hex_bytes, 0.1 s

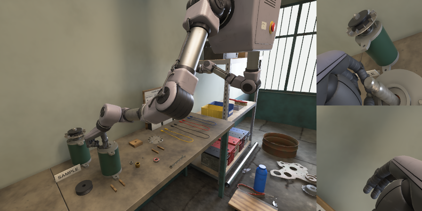R 181 128 1268, -67 65 35, -57 -76 30, 36, tips 15 22 124, 23 73 126, 5 73 125, -11 40 66, -27 38 59. L -310 401 657, 0 100 0, 96 0 -29, 0, tips 15 -37 108, 22 -56 110, 5 -44 74, -11 -40 66, -27 -37 59. Base. Camera 556, -2 29 96, 100 6 0

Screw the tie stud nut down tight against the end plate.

8008008008008008009F58008008008008008008008008008008008008008008007F97FD7FE8017F8845FFF80480F7F9800800800800800800800800800800800800800800800
